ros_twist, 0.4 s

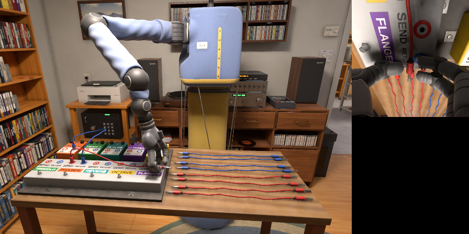R 807 -207 64, 1 25 -97, -100 4 0, 23, tips 0 -23 159, 15 22 159, -15 22 160. Base. Camera 1541 -42 537, -94 -13 -33, -13 99 -1

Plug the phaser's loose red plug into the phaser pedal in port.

twist: {linear: {x: 0.000, y: 0.000, z: -0.001}, angular: {x: 0.00, y: 0.00, z: 0.00}}
gripper: {position: 0.013}
thumb: {thumb_x: 0.000, thumb_y: 0.012, thumb_z: 0.001}
index: {index_x: 0.000, index_y: -0.010, index_z: -0.001}
middle: {middle_x: 0.000, middle_y: -0.015, middle_z: -0.001}
cmd_vel: {linear: {x: 0.000, y: 0.000}, angular: {z: 0.000}}
